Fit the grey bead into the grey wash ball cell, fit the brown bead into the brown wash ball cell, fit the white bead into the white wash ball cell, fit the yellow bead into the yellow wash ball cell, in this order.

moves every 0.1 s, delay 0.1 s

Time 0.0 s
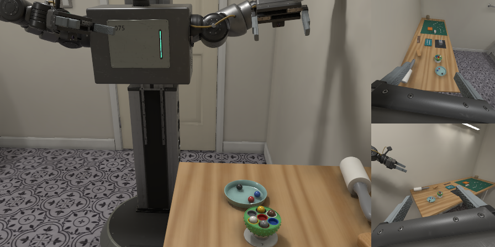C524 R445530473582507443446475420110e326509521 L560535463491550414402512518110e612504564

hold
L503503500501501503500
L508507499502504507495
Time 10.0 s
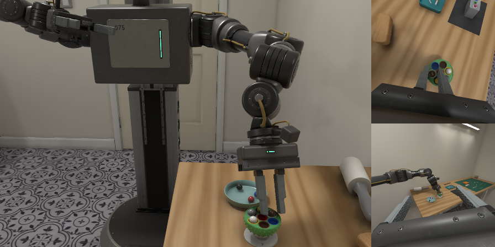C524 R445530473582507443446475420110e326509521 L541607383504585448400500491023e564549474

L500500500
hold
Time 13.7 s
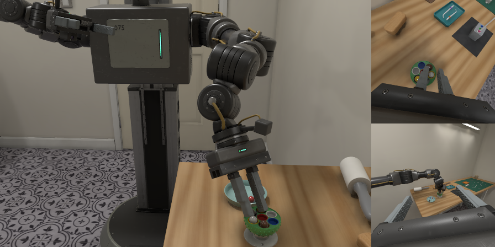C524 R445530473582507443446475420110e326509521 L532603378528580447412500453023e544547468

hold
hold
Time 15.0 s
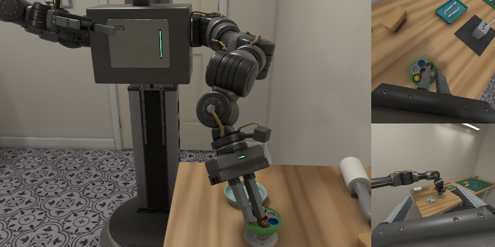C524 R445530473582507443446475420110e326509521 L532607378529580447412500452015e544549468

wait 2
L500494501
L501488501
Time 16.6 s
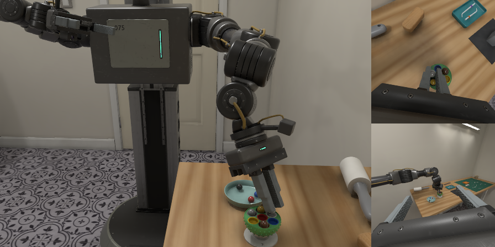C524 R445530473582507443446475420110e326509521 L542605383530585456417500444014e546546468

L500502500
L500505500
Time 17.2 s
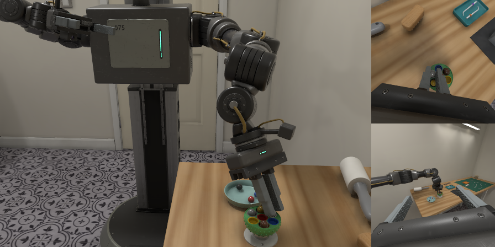C524 R445530473582507443446475420110e326509521 L542607383530585457418500443014e546547468

hold
L500500500
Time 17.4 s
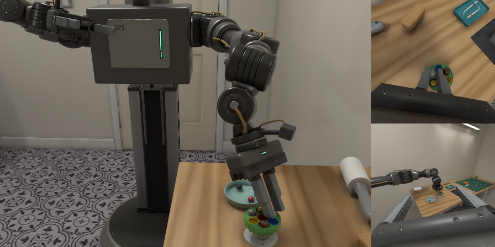C524 R445530473582507443446475420110e326509521 L542607383530585457418500443019e546547468

hold
hold
L500495501
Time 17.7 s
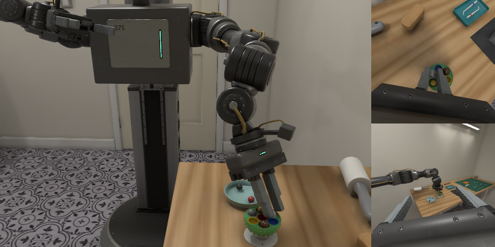C524 R445530473582507443446475420110e326509521 L542607383530585457418500443019e546547468

L500490501500500500504
L499487501500498500500
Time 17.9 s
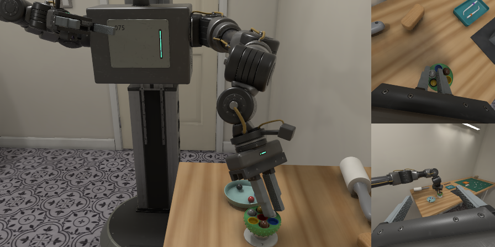C524 R445530473582507443446475420110e326509521 L542606383530585457418500443019e546547468

L498488502499495499500
L496493503498491498500
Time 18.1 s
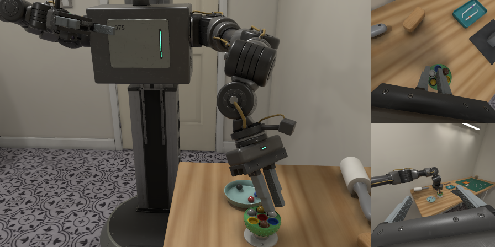C524 R445530473582507443446475420110e326509521 L542604383530585457418500442019e546545468

L495498504498487498500
L494499505498486498500
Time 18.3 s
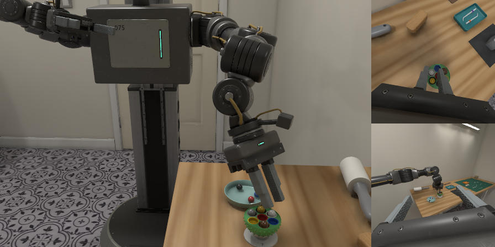C524 R445530473582507443446475420110e326509521 L542602384534584458422500438023e544544468

L494499506498486497500
L495501505498487497500
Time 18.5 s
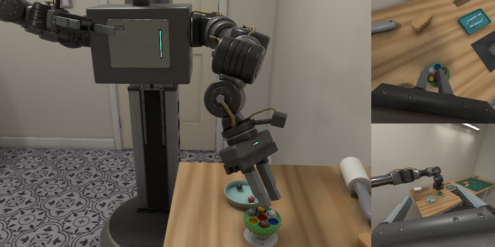C524 R445530473582507443446475420110e326509521 L541602384538583460427500432023e538544467

L496504504498489498500
L497504503499493499500
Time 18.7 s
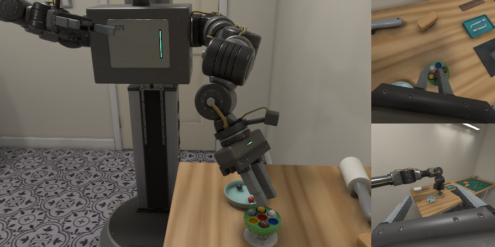C524 R445530473582507443446475420110e326509521 L539602386545582463436500423023e533544466

L498502502499496499500
hold
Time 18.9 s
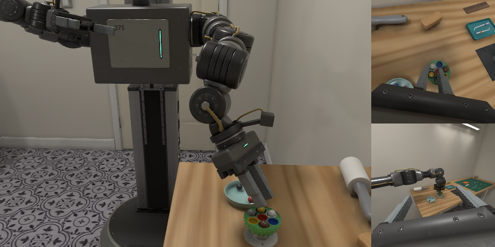C524 R445530473582507443446475420110e326509521 L538603386547581465441500420023e529544466

L500500500500500500500
hold
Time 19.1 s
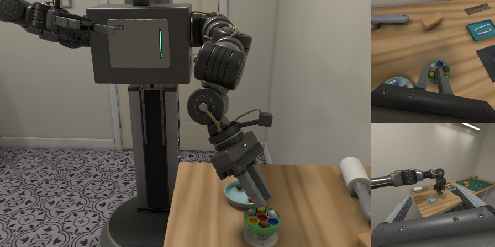C524 R445530473582507443446475420110e326509521 L538603387548580465442500419023e528544466

L500500500
L500501500
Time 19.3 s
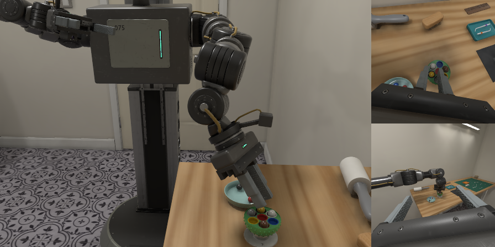C524 R445530473582507443446475420110e326509521 L538603387548581465442500419023e528544466

L501505500
L501509501
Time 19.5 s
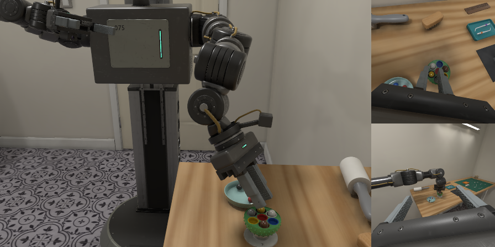C524 R445530473582507443446475420110e326509521 L538604387548581465441500419023e528544466

L500509501
L500506500
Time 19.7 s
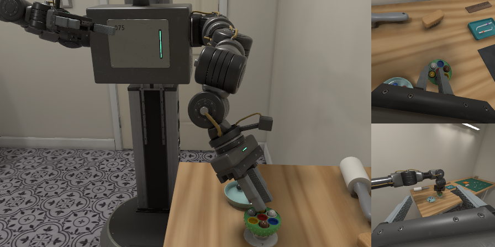C524 R445530473582507443446475420110e326509521 L538606387548581465442500419023e529545466

hold
L499501500
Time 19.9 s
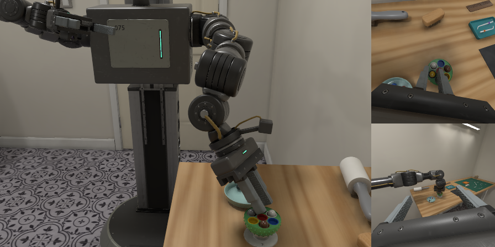C524 R445530473582507443446475420110e326509521 L538607387548581465442500419023e529546466

hold
L500500500500500500478
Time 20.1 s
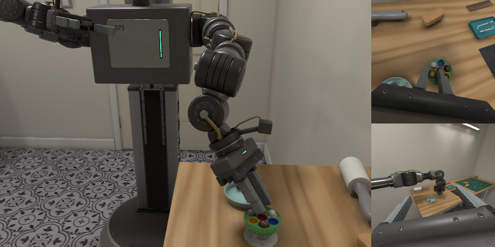C524 R445530473582507443446475420110e326509521 L538607387548581465441500419023e529546466

hold
hold
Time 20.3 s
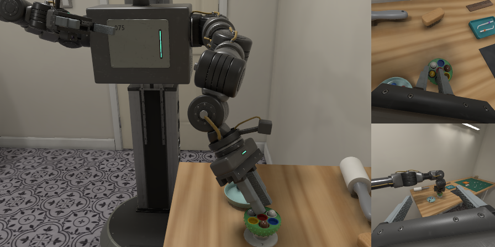C524 R445530473582507443446475420110e326509521 L538607387548581465441500419016e529546466

hold
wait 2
L500494501
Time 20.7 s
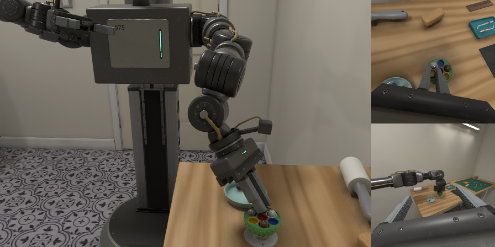C524 R445530473582507443446475420110e326509521 L538607387548581465441500419014e529546466

L500488500
L499485498500502500500
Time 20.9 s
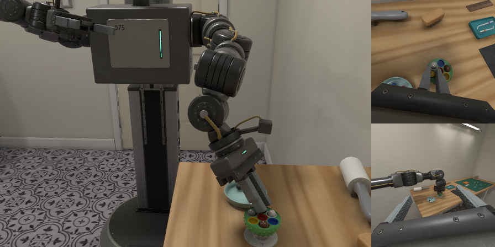C524 R445530473582507443446475420110e326509521 L538606387548580465442500419014e529546466

L497487496500505500500
L495491493500509500500
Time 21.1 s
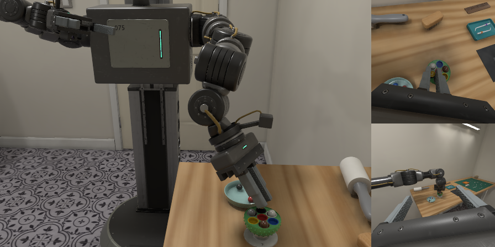C524 R445530473582507443446475420110e326509521 L538603386548581465441500420014e529544466

L493497490500513500500
L492500488499515499500
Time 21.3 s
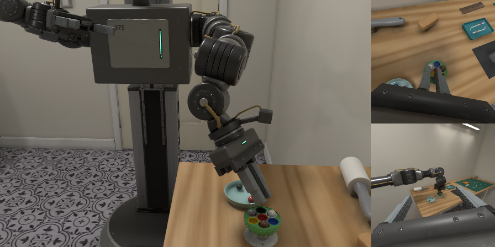C524 R445530473582507443446475420110e326509521 L537601385545581462436500423014e530543466

L492501488499515499500
L492505490500513500500
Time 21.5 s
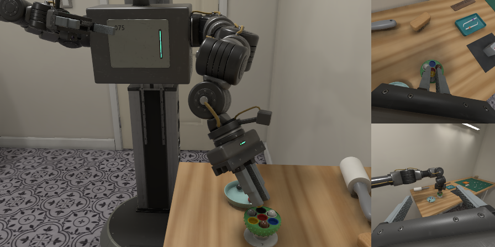C524 R445530473582507443446475420110e326509521 L535601382542580457428500431014e534544466

L494509492500510500500
L496509494500507500500
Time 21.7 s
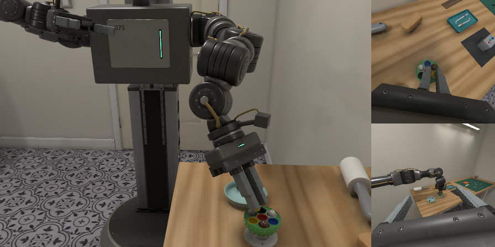C524 R445530473582507443446475420110e326509521 L534601380537580453422500438014e536545467

L499506497
hold
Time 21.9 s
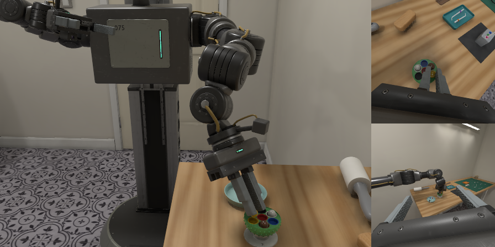C524 R445530473582507443446475420110e326509521 L533604379535580451418500442014e537546467

L499500500499501500500
hold
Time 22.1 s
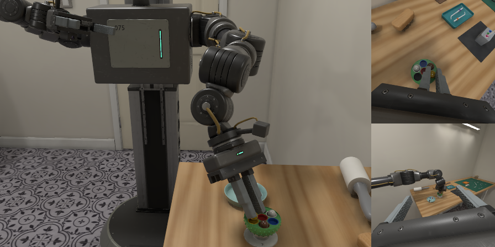C524 R445530473582507443446475420110e326509521 L533604379534580451418500443014e537546467

L500500500
L500501500
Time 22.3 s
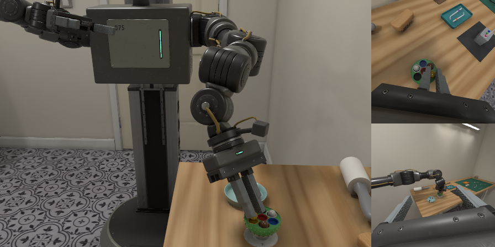C524 R445530473582507443446475420110e326509521 L532604379534579450417500444014e538547467

L500503500
L500506500
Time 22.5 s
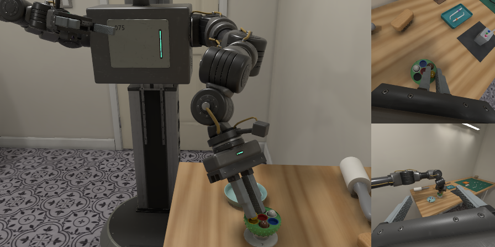C524 R445530473582507443446475420110e326509521 L532604378534580450417500444014e538547467

L500506500
L500504500500500500515
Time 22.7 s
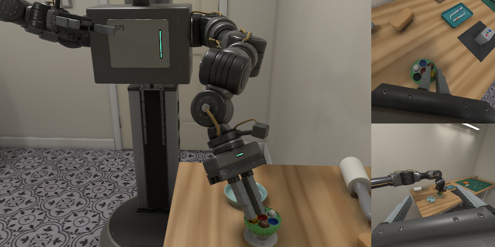C524 R445530473582507443446475420110e326509521 L532606378534580450417500444014e538547467

L500502500500500500505
hold
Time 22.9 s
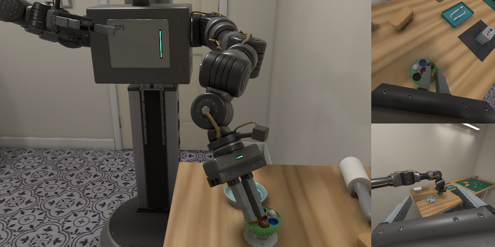C524 R445530473582507443446475420110e326509521 L533607378534580450417500444014e538548467

L500500501
hold
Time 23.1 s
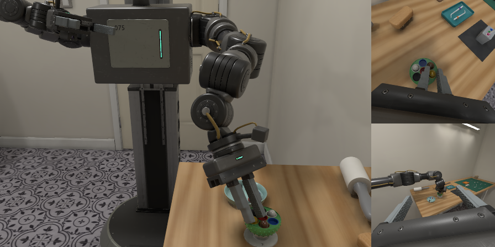C524 R445530473582507443446475420110e326509521 L532607378534580450417500444019e538548467

hold
hold
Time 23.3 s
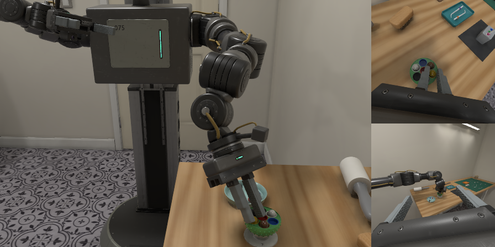C524 R445530473582507443446475420110e326509521 L532607379534580450417500444019e538548467

L500494500
L500488500500500500532
L500482501500503500500
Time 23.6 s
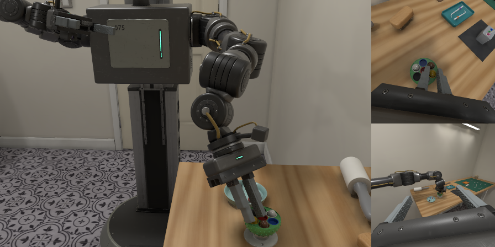C524 R445530473582507443446475420110e326509521 L533606379534580450417500444019e538548467

L499478503499507500540
L500472508498511500540
